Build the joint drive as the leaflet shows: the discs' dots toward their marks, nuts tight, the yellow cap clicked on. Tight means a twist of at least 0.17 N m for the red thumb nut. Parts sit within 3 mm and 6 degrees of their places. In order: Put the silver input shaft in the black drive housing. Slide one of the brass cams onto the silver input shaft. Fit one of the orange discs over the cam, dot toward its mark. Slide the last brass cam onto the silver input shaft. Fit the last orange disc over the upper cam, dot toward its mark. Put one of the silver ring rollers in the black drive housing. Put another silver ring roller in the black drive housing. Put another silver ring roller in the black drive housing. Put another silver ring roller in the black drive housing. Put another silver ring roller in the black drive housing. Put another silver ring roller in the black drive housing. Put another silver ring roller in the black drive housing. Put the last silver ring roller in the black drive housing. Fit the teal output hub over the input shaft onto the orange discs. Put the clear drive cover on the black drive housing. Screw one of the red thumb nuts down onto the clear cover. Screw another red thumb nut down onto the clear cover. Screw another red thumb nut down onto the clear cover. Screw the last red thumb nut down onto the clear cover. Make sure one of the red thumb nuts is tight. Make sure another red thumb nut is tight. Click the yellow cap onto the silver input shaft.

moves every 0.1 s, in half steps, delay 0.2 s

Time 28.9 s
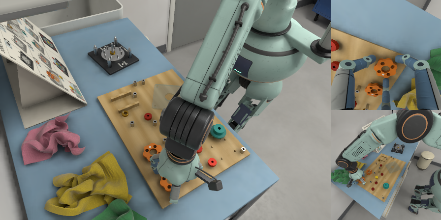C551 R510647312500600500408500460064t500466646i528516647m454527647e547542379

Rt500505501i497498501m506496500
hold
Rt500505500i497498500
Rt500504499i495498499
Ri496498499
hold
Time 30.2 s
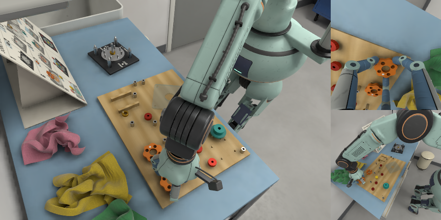C551 R510647312500600500408500460051t500473647i522513647m459524647e547542379

R497486508t500502497m502499499
R493474517t500500498i497495498m503498500
R480474544
R468480573500498500500
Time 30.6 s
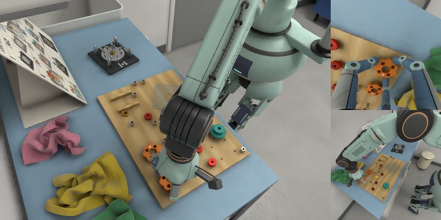C551 R509646313500600500408500460050t500474647i521513647m459524646e547540379

R462486592500496500500
R461488597501494502500
R457490599
R457490599502496499500
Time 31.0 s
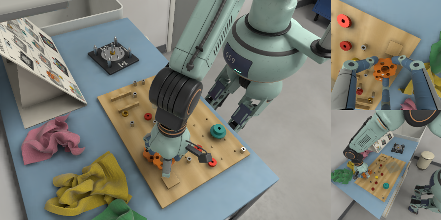C551 R503641327500600500409500459050t500472646i522511646m460523646e544530387

R457490599502494499500
R458490601
R459490598500496500500
R458490601502496499500
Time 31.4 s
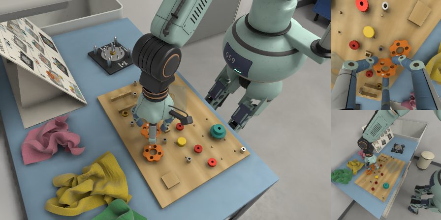C551 R494639349500600500411500455050t500472646i522511646m460523646e539520399

R456490602503494501500
R458490601
R459490598500496500500
R459492598502496499500
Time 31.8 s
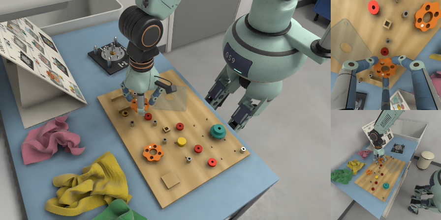C551 R485637370500600500412500452050t500472646i522511646m460523646e535514410

R457490599502496499500
R457490599503494501500
R457490599501494502500
R457490599500496500500
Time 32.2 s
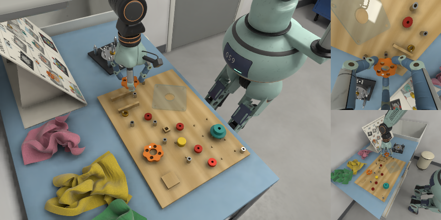C551 R476635392500600500414500449050t500472646i522511646m460523646e532511421

R457490599502496499500
R457490599503496501500
R459490598501496502500
R462492595500496500500
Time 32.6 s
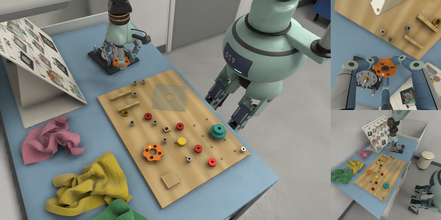C551 R467632414500600500416500446050t500472646i522511646m460523646e528510431

R465494584502496499500
R472500567503496501500
R482506543
R492512523
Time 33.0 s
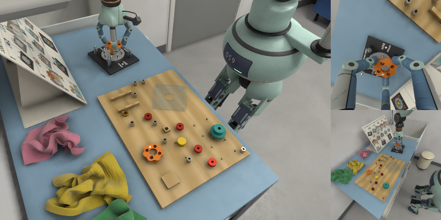C551 R459631434501600500418500443050t500472646i522511646m460523646e524512440

hold
R498504501
hold
R500500500
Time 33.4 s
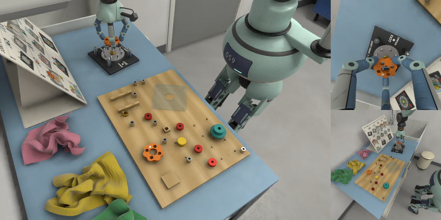C551 R456632440500600500418500442050t500472646i522511646m460523646e522513443

R500502500
R498518501500502500500
R497534499500504500500
R497542499500504500500
R499540498
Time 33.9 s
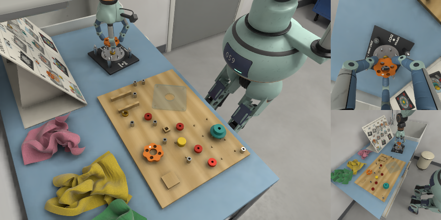C551 R456634440500600501418500443050t500472646i522511646m460523646e522514443

R500528500
R500516500
R501508502
R500506500
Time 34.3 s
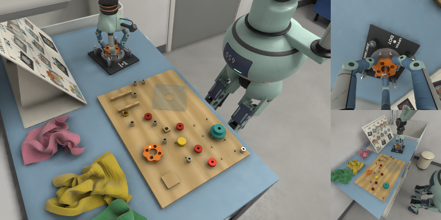C551 R455642440500600501417500444050t500472646i522511646m460523646e518519443

hold
R499502498
hold
R502500499
